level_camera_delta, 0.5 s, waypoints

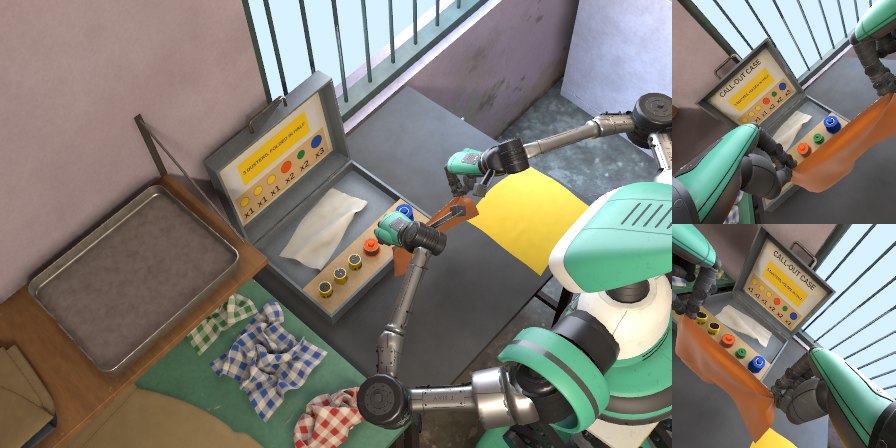R 137 1525 1084, -8 100 2, -80 -8 60, 0, tips 14 37 123, 25 44 124, 3 45 122, -10 43 56, -22 42 51. L -3 1526 950, -2 100 10, 59 9 -80, 0, tips 14 -41 122, 25 -46 124, 6 -52 121, -10 -43 56, -22 -41 51. Base. Camera 1751, -8 83 55, 100 10 0

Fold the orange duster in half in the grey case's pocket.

R442492519506500506500t504523490i494489495m502494497r500500499l500500500 L443493519505500505500t504481491i493512494m500504498r499500499l500500500 B501500500
